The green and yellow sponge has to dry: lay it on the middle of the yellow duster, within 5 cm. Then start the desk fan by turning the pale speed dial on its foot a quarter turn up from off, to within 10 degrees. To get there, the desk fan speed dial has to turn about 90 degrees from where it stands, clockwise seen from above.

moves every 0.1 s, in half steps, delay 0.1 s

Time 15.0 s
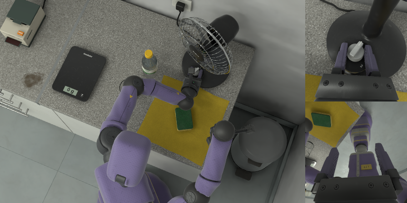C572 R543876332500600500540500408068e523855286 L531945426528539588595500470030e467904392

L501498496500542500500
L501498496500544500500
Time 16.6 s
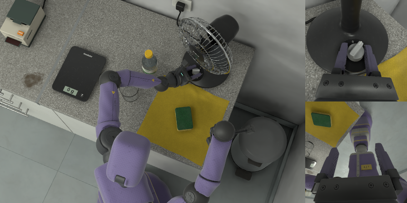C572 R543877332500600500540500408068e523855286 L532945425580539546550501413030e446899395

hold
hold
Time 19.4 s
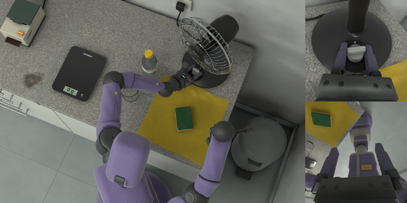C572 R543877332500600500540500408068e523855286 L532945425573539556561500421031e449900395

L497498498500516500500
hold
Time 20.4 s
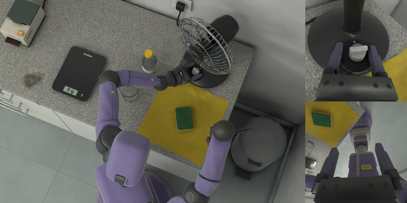C572 R543876333500600500540500408068e523855286 L532945426580539546550500413047e445899395

L474476484
L464468479
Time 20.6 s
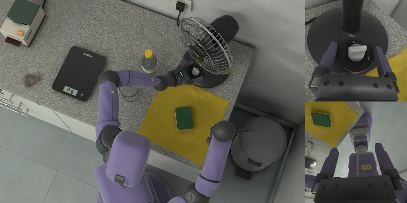C572 R543877332500600500540500408068e523855286 L531944425580539545550500413068e444898395

L460466476502500501500
L463464476
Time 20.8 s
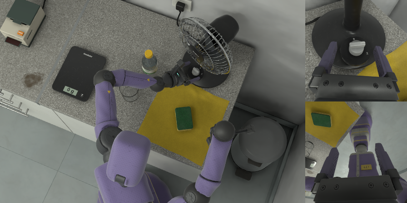C572 R543876332500600500540500408068e523855286 L527941423580539546550500413068e440896394

L463464476
L455456473
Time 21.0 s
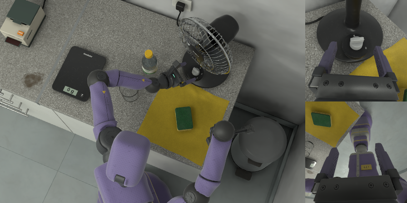C572 R543876332500600500540500408068e523855286 L523937420580539546550500413068e435895393

L445448467
L457460474
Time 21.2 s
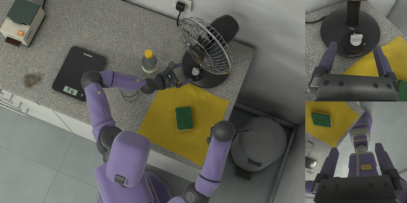C572 R543877332500600500540500408068e523855286 L518933418580539546550500413068e429893391

L482482487
hold
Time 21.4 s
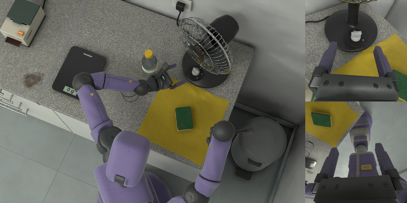C572 R543876332500600500540500408068e523855286 L513928415580539546550500413068e422891389

L501498498
hold
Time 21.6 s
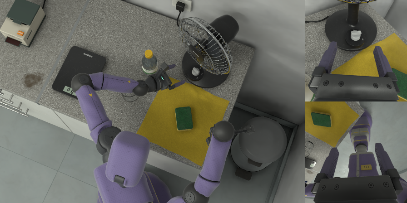C572 R543877332500600500540500408068e523855286 L513928415580539546550500413068e422890389

hold
L498498496500500500500
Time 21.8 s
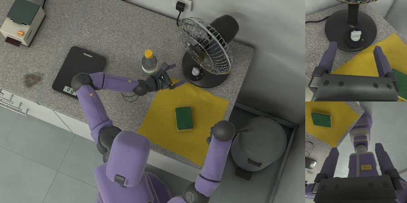C572 R543877332500600500540500408068e523855286 L513928415580539546550500413068e422890389

hold
hold
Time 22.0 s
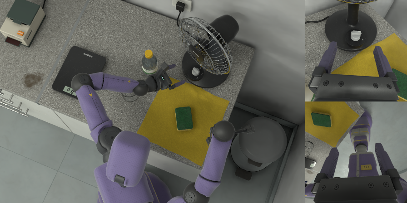C572 R543876332500600500540500408068e523855286 L513928415580539546550500413068e422890389

hold
hold
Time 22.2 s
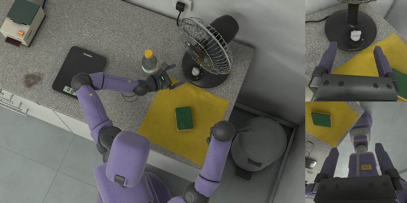C572 R543877332500600500540500408068e523855286 L513928415580539546550500413068e422890389

hold
hold
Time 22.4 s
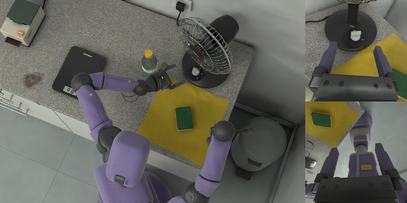C572 R543877332500600500540500408068e523855286 L513928415580539546550500413068e422890389

hold
hold
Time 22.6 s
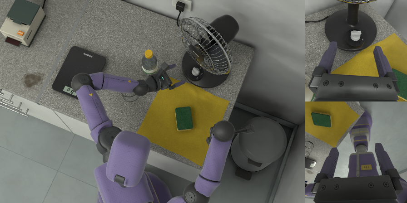C572 R543877332500600500540500408068e523855286 L513928415580539546550500413068e422890389

hold
hold
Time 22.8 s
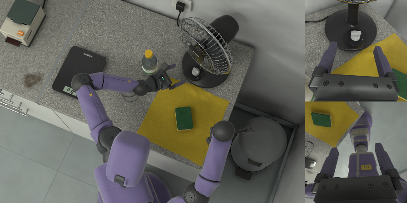C572 R543877332500600500540500408068e523855286 L513928415580539546550500413068e422890389

hold
hold
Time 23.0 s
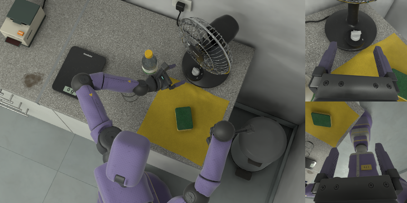C572 R543877332500600500540500408068e523855286 L513928415580539546550500413068e422890389

hold
hold
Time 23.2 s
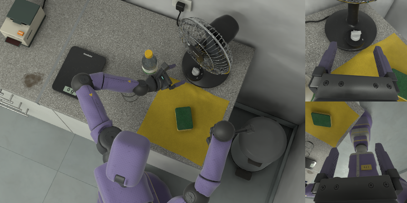C572 R543877332500600500540500408068e523855286 L513928415580539546550500413068e422890389

hold
hold
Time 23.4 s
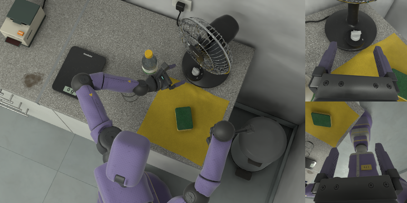C572 R543877332500600500540500408068e523855286 L513928415580539546550500413068e422890389

hold
hold
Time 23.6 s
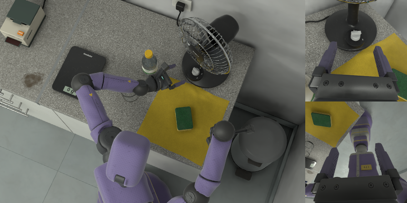C572 R543877332500600500540500408068e523855286 L513928415580539546550500413068e422890389

hold
hold
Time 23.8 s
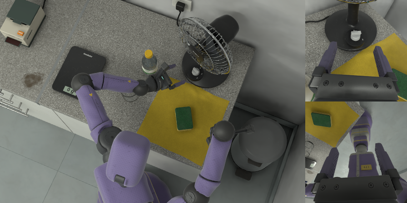C572 R543877332500600500540500408068e523855286 L513928415580539546550500413068e422890389

hold
hold
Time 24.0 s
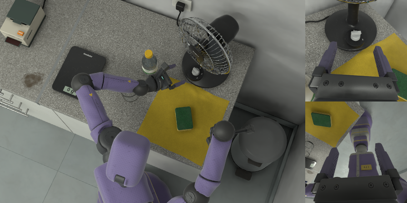C572 R543877332500600500540500408068e523855286 L513928415580539546550500413068e422890389

hold
hold
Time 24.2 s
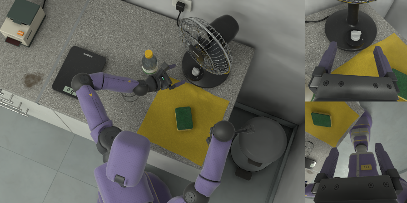C572 R543877332500600500540500408068e523855286 L513928415580539546550500413068e422890389

hold
hold
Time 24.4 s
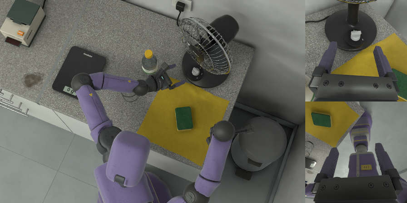C572 R543877332500600500540500408068e523855286 L513928415580539546550500413068e422890389

hold
hold
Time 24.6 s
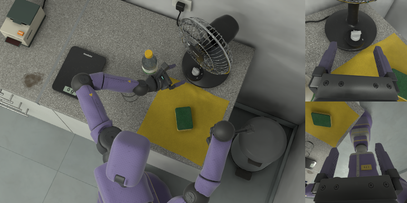C572 R543877332500600500540500408068e523855286 L513928415580539546550500413068e422890389

hold
hold
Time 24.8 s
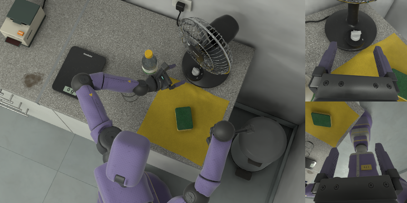C572 R543877332500600500540500408068e523855286 L513928415580539546550500413068e422890389

hold
hold
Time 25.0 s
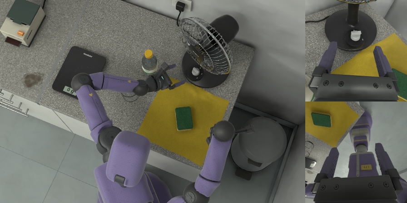C572 R543877332500600500540500408068e523855286 L513928415580539546550500413068e422890389

hold
hold
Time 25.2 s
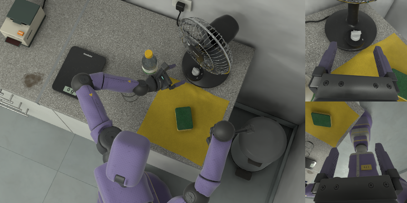C572 R543877332500600500540500408068e523855286 L513928415580539546550500413068e422890389

done
